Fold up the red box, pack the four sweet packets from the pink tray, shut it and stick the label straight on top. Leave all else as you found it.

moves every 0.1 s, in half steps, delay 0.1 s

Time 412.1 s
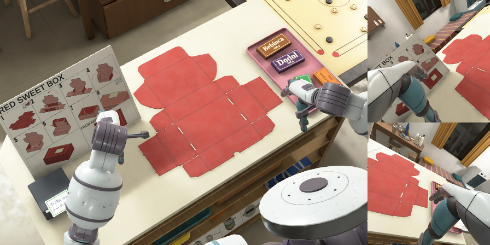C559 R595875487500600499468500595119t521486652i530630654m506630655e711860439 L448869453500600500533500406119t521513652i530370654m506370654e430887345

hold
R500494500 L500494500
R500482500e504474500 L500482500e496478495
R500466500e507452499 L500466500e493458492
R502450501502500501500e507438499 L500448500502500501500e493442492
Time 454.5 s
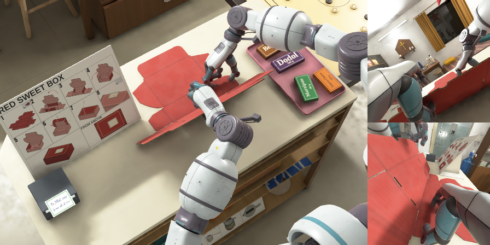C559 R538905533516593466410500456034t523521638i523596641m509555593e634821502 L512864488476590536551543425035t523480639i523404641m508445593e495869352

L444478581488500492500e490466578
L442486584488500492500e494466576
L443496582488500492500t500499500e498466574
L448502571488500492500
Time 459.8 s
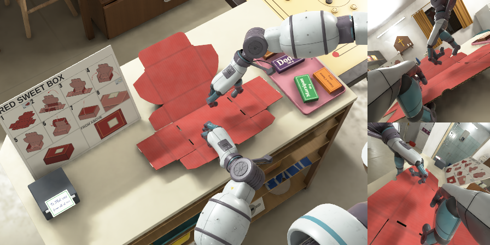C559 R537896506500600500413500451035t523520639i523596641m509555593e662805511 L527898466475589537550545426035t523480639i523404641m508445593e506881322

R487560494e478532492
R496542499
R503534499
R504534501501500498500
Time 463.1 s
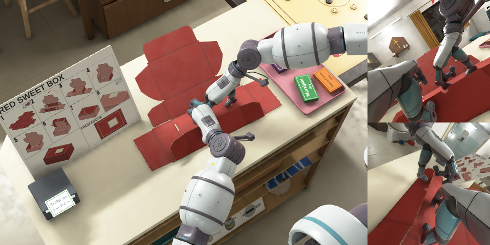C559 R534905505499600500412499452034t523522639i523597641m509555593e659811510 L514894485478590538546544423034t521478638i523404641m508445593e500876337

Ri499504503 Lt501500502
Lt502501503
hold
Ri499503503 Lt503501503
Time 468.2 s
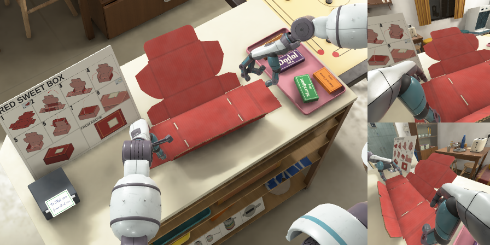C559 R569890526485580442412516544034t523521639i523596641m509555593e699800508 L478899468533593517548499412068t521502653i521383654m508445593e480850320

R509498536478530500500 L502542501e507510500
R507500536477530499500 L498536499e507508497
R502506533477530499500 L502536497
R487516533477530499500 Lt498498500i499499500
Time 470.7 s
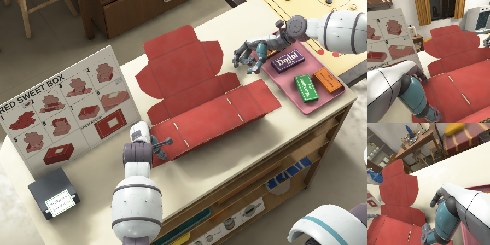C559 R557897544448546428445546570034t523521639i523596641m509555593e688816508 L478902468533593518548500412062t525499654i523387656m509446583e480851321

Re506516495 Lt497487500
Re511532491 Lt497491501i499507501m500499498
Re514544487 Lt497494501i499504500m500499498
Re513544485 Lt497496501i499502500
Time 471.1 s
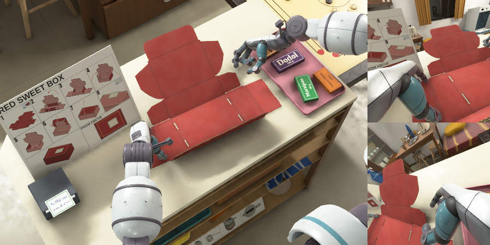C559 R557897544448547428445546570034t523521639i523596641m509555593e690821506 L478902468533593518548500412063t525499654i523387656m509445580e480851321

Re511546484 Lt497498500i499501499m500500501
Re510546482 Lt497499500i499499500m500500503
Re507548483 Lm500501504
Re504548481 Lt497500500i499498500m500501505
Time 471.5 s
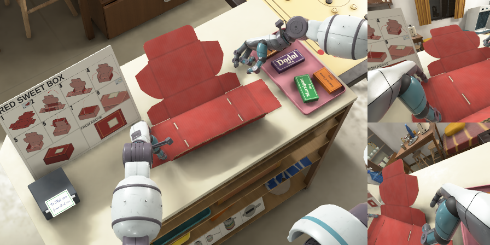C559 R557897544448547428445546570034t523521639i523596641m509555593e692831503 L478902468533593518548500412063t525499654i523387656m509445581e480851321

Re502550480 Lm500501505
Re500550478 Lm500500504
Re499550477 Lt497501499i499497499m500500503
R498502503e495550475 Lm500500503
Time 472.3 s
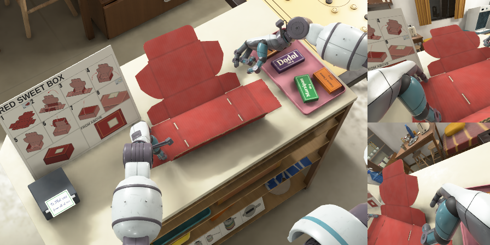C559 R557897544448546428445546570034t523521639i523596641m509555593e691847496 L478902468533593518548500412063t525500653i523386655m508446590e481851321

Lm500500501
hold
Lm500500501
R494504501
R489504498 L504538498
R478504492 L504540498
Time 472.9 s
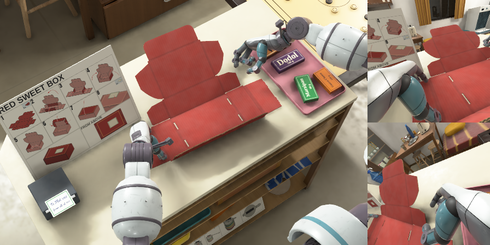C559 R556897543448546428445546570034t523521639i523596641m509555593e691847496 L478902468533593518548500412063t525500653i523386655m508446591e481851321

R466504486 L504542498
R459504482 L506544499
R456504479
R458504480 L506546499
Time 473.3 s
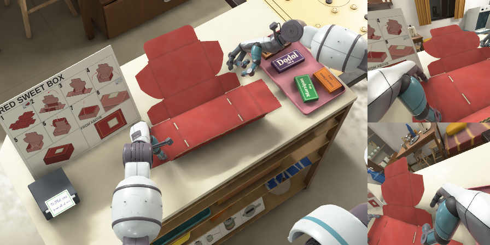C559 R549897539448546428445546570034t523521639i523596641m509555593e687848496 L478902468533593518548500412063t525500653i523386655m508446591e481851321

R456504479
R456504479
R457500478
R464492475506500502500
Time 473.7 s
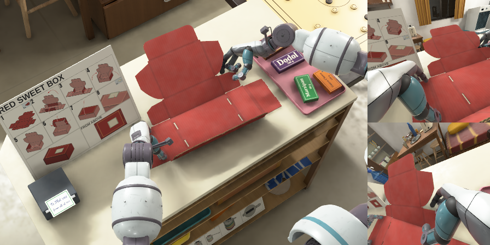C559 R541897535448546428445546570034t523521639i523596641m509555593e682849496 L478902468533593518548500412063t525500653i523386655m508446591e481851321

R476480469514500505500
R489476463522498508500
R498476457528496509500
R506482456533496513500m500499501 L506546499
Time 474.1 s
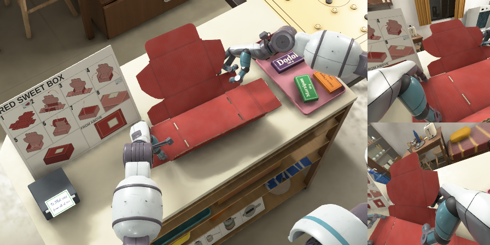C559 R540891529445553436443533576035t523521639i523597641m509555593e689848496 L478902468533593518548500412064t525500653i523387655m508446591e481851321

R511488456535496512500
R513494453533496513500i500498500
R513500456533496513500e553500486
R517506458534498514500e554504481
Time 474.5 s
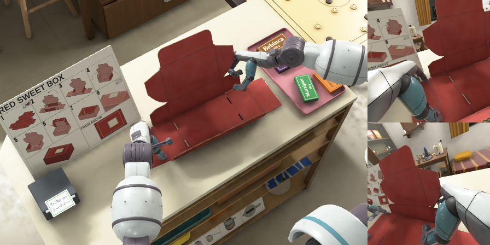C559 R543889521441563449441509580034t523521639i523597641m509554593e700847493 L478902468533593518548500412063t525500653i523386655m508446591e481851321

R518508459534498514500e551516475
R518512456533498515500i500498499
R518520456532498517500
R516522463527498517500
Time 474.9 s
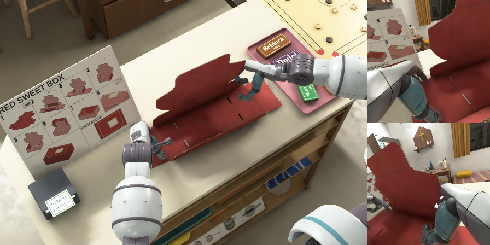C559 R547890513434566465441483579035t523521639i523597641m509554593e710853486 L478902468533593518548500412064t525500653i523387655m508446591e481851321

R512520472521498512500i500497500
R504512483512498508500
R500508493505500503500i500496500
R497506501502500501500
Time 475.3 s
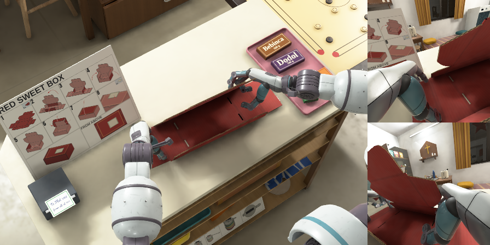C559 R549892509430565472442471576035t523521639i523597641m509554593e714859480 L478902468533593518548500412064t525500653i523387655m508446591e481851321

Ri501496499
hold
R497506501
R498512492506500502500
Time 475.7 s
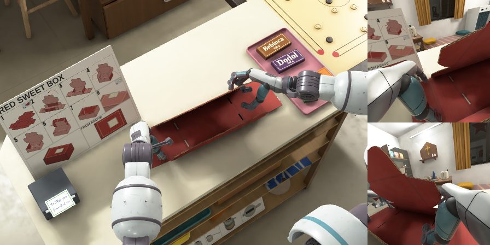C559 R549892509430565472442471576034t523521639i523596641m509554593e714859479 L478902468533593518548500412064t525500653i523387655m508446591e481851321

R501522484511500505500
R505534475511498505500
R509538472508498506500
R507534476507500505500m500501500
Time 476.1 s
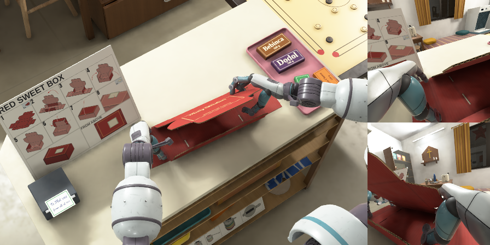C559 R551896505428565476443463574034t523521639i524595640m509554593e716865473 L478902468533593518548500412064t525500653i523387655m508446591e481851321

R504528481
R501522488m500501499
hold
R495516497499498497500i499493501
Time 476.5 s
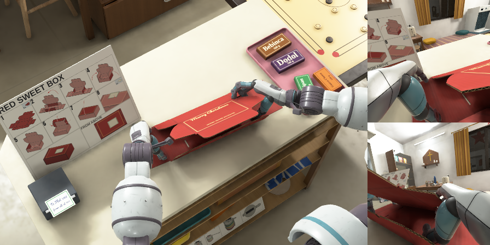C559 R552898503426564478444461573036t523521639i524599640m509555593e718869469 L478902468533593518547500412064t524500653i524387655m508446591e481851321

R494516498t500499500i499492501
Ri499491500m499499500
hold
Ri500491499
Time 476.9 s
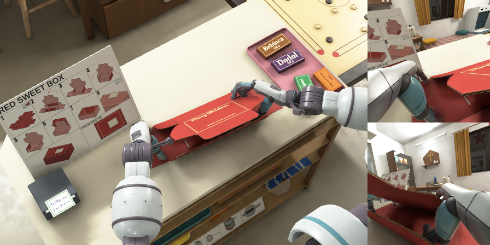C559 R552898503426563478444460572036t523520639i523598641m508554592e718868469 L478902468533593518547500412064t524500653i524387655m508446591e480851321

Ri500490499m500500501
Ri501490499
R494514498498500496500
R490506508495500494500
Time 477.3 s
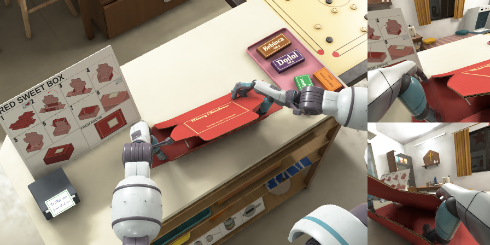C559 R552898503426563478444460573035t523520639i523597641m508554593e718869469 L478902468533593518547500412064t524500653i524387655m508446591e481851321

R484496516491500492500i501490498
R477484530485500490500
R473474540482500488500m501500501
R471470546479500485500i499498500e468426575
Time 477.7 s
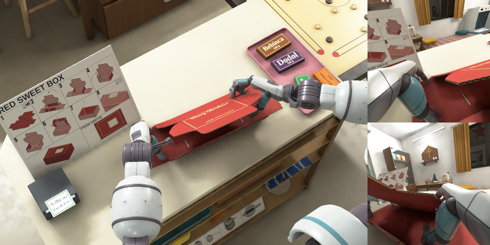C559 R549894507429565472442469576031t523520639i524589640m508554593e714862477 L478902468533593518547500412064t524500653i524387655m508446591e480851321

R473474547475498483500i499501500e466422574
R473482550471500482500i499503501e461424568
R472488548468500480500i499505501e455434559
R475492543469500481500i499505501
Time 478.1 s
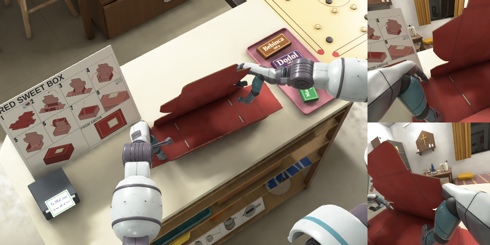C559 R545890516436566459440491580033t523520639i524592641m509554594e706848491 L478902468533593518547500412064t524500653i524387655m508446591e481851321

R477498537471500485500i499504500m499500499
R480506532475500487500
R481508531478500490500i500501500
R486508531481502492500
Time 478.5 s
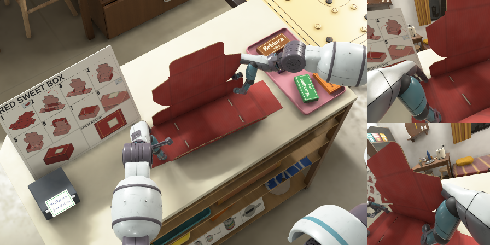C559 R541889521442562447440511579035t523520639i523595641m508554593e698843496 L478902468533593518548500412064t524500653i524387655m508446591e481851321

R493510532484506491500
R506510531494512491500
R517510531503516492500
R528512534510520492500e530482502
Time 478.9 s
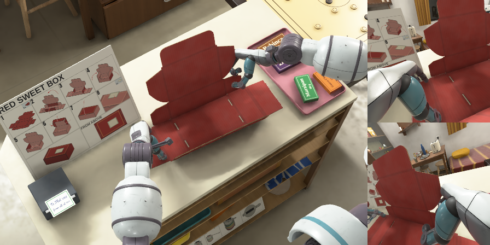C559 R543890527441562448446519582035t523520639i523596641m508554593e697842497 L478902468533593518548500412064t525500653i524387655m508446591e481851321

R532514534513522492500
R525512527512520494500
R516512519508514496500
R506508512504508498500
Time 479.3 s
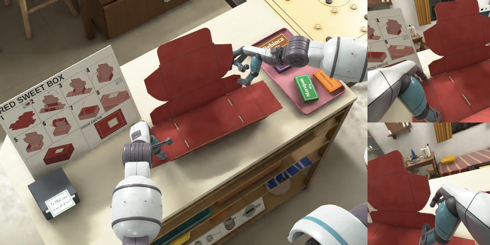C559 R549891532438568460458514590035t523520639i523596641m508554593e703841496 L478902468533593518548500412064t525500653i524387655m508446591e481851321

hold
hold
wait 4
R495508504
R495510504
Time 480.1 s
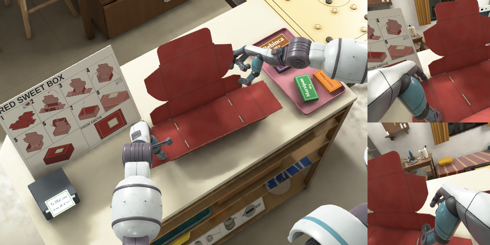C559 R549891533438568462460514590035t523520639i523596641m508554593e703841495 L478902468533593518547500412064t525500653i524387655m508446591e481851321

hold
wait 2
L504540498t497493501i498501500
L504532498t497482501i498512501m500500498
L504520498t498470499i499525500m500500496
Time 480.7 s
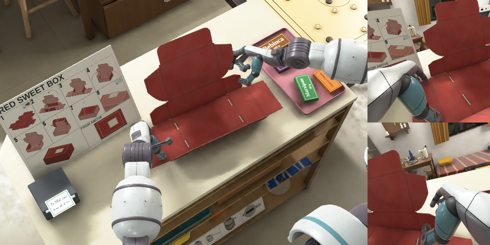C559 R549892533438568462460514590035t523520639i523596641m508554593e703842495 L478902468533593518547500412063t524499653i524386655m508446591e480851321

R498504503 L504508501t499459497i501537498
L506504502500500500500t499464496i502534497m500500496
L509502504501504498500t501476493i503527493m500500496
L512498508501506498500t501489494i501513495m500500496
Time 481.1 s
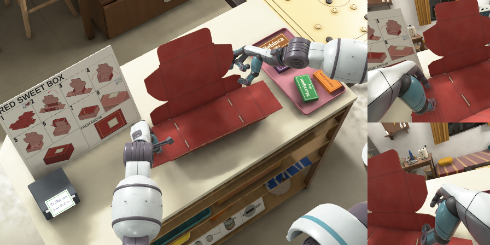C559 R549892534438568462460514590035t523520639i523596641m508554593e703842495 L479902469533593518547500412006t523460651i525422653m508446586e481851321

L512498511501506498500i500505498m500500496
Lt497534504i495466504m500500499
Lt497533502i496470497m500500510
Lt499524497i498479494m500500511
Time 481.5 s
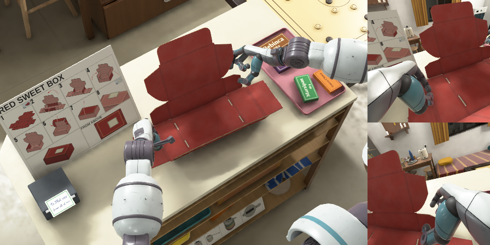C559 R549892534438568462460514590035t523520639i523596641m508554593e704841495 L481901470534592517544500410020t522469650i523412653m509446583e481851322

R500500500 L500500500i500497492
Lt500500495i501502493
Lt501496495i501502498
R502504497 L506504502500502500500t500499497i500500499
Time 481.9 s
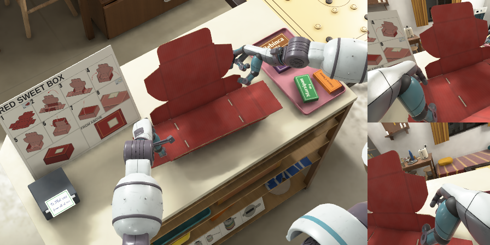C559 R549892534438568462460514590035t523520639i523596641m508554593e703841495 L481901470534592518544500410037t522482644i523404643m509446593e481851322

R503502495501500498500 L511504505501506498500t500497499i500502500
L516502509499508497500t500491499i501509497m500500497
L515500510499508497500t500500499i500500499m500499500
L526502518501508496500t500498499i500501500m500500499
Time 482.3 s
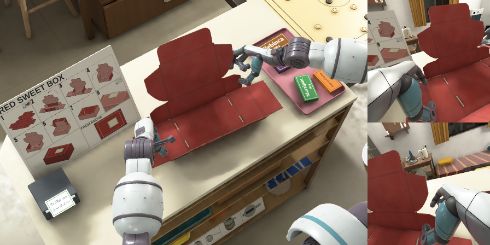C559 R549891533438569462460513591035t523520639i523596641m508554593e704841495 L483901472536592516541500409028t523475641i524409641m509446591e481852324

L545506526502506497500t500505498i499495499m500500502
L564508534502506497500
L575506539501506498500
L578504542499506497500i500499500
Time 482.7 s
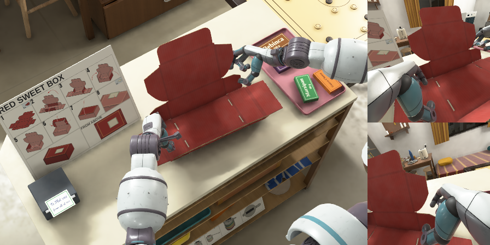C559 R549892533438569462460513590035t523520639i523596641m508554593e704841495 L493901477539591516537500407034t523479639i523404640m509446593e483856330

L577506543501504496500
L558516532
L534528518501502498500
R501500498 L511532505
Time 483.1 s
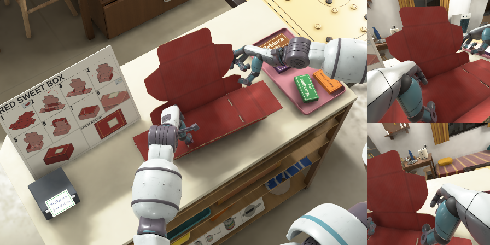C559 R549892533438569462460514590035t523520639i523596641m508554593e704841495 L507903484541590515534500406035t523480639i523404641m509446593e487861337

L504528501e503504499
L501522498
hold
hold
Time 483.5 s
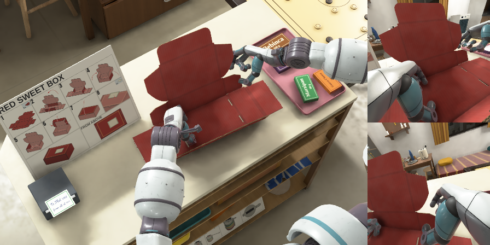C559 R550891533438569462460513591035t523520639i523596641m508554593e704841495 L507905485541590515534501406035t524479638i524403640m509446593e487861337

Lt499500502i499501501
hold
Lt498500502
L503522499
R499500502 Lt498500502i499501501
R501498503
